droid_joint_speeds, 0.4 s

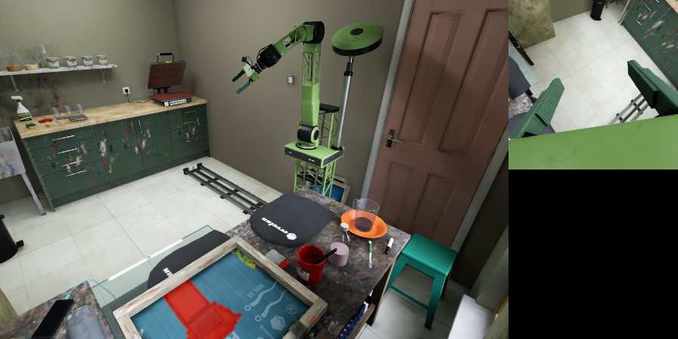R joints -6 3 108 -56 51 -126, 705 -85 1483, 51 -59 -63, -43 -80 41, 104. Torso joints 684. Base. Camera 1704 1071 1736, -63 -63 -46, -71 70 0

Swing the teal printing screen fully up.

[0.00, 0.00, 0.00, 0.00, 0.00, 0.00, 0.00, 0.000, 0.003, 0.196, 0.142]
